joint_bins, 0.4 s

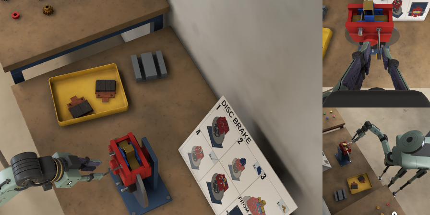R joints 88 79 -45 108 102 -94 -9, 654 -234 301, 59 35 -73, 50 -86 -1, 24. Torso joints 588. Base. Camera 857 -844 1722, -2 51 -86, 100 6 2

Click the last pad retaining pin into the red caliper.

135 111 122 137 121 129 121 51 128 128 128 128
